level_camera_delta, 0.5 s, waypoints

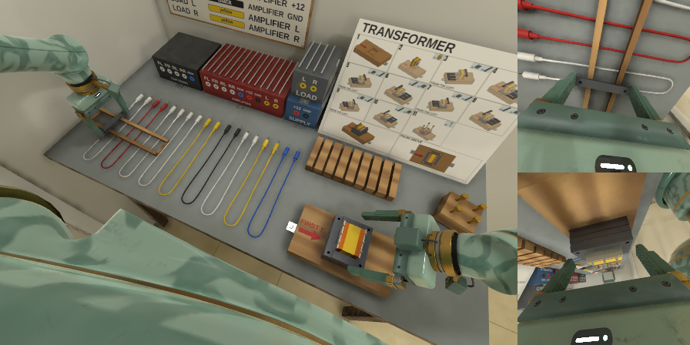R 209 489 124, -64 71 29, -42 0 -91, 110. L -445 548 506, 0 100 0, -47 0 -88, 95. Base. Head 25 60. Camera 576, 0 86 51, 100 0 0

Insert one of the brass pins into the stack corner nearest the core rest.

R581462525503477467453 L571461457499534500490 B500500500 E501500
